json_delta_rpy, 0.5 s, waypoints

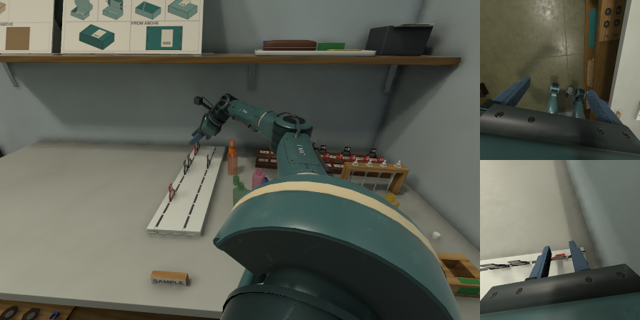R 524 -697 89, 73 6 -68, 32 -91 27, 35. L 520 169 247, 0 0 -100, 0 -100 0, 110. Base. Head -67 29. Camera 65 -83 406, 34 -80 -49, -92 -39 0

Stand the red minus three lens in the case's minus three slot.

{"right": {"position": {"x": -1.4, "y": -1.0, "z": -25.7}, "rotation": {"roll": 0.4, "pitch": 0.1, "yaw": -0.7}, "grip": 0.30}, "left": {"position": {"x": 0.0, "y": -0.1, "z": 0.0}}, "base": {"forward": 0.0, "left": -0.1, "turn_left": 0.0}}
